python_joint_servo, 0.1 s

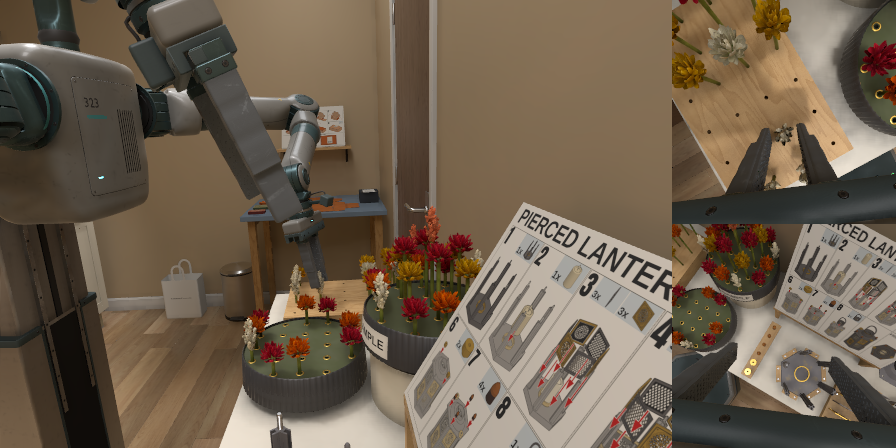R joints 104 79 -84 125 -85 84 -158, 514 -391 417, 34 16 -93, 43 -90 0, 128. L joints 91 40 -125 128 54 -61 82, 484 184 106, 20 -6 -98, -31 -95 -1, 36. Torso joints 840. Base. Camera 613 -780 475, -8 97 -23, 100 7 -5
right.servo_j([1.817, 1.371, -1.468, 2.182, -1.479, 1.461, -2.756])
right.gripper.move(0.128)
left.servo_j([1.589, 0.702, -2.180, 2.237, 0.948, -1.067, 1.422])
left.gripper.move(0.036)
torso.move(0.840)
base.move(0.000, 0.000, 0.000)

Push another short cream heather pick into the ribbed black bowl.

right.servo_j([1.818, 1.369, -1.468, 2.181, -1.478, 1.462, -2.756])
left.servo_j([1.588, 0.704, -2.180, 2.243, 0.936, -1.070, 1.430])
left.gripper.move(0.022)
